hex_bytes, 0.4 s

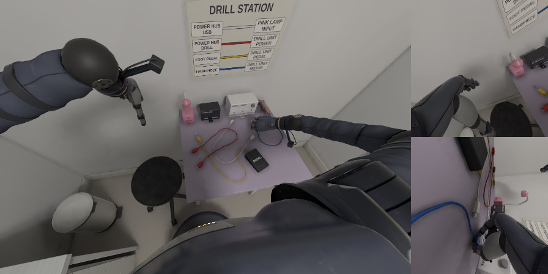R 284 603 506, -13 71 70, -98 0 -18, 5, tips 15 31 124, 16 59 125, 6 44 72, -10 40 64, -21 39 57. L -210 311 332, 0 100 0, 36 0 -93, 96, tips 15 12 123, 21 -106 124, 4 -106 125, -13 -107 122, -28 -104 102. Camera 616, 0 81 58, 100 0 0

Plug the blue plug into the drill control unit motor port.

6F1868710800800800FFF8008008008008008008018037DF8017FF7DE8008017EA800800800800800800000800800800800800800800800800800800800800800800
